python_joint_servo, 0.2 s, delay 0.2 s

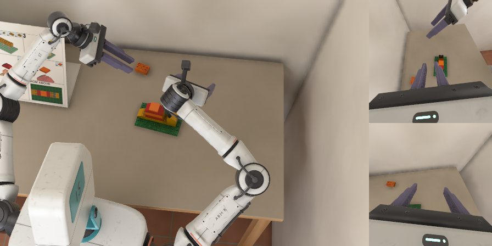R joints 111 35 -86 97 -113 90 69, 616 -182 223, 69 -12 -71, -17 -98 0, 90. L joints 102 23 -68 55 -65 85 -41, 603 44 254, 12 -69 -71, -98 -18 0, 26. Torso joints 210. Base. Camera -165 -304 1520, 43 9 -90, 24 -97 2
right.servo_j([1.935, 0.615, -1.493, 1.688, -1.974, 1.562, 1.208])
right.gripper.move(0.090)
left.servo_j([1.773, 0.404, -1.182, 0.953, -1.141, 1.489, -0.719])
left.gripper.move(0.026)
torso.move(0.210)
base.move(0.000, 0.000, 0.000)

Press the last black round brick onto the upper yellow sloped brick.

finish()
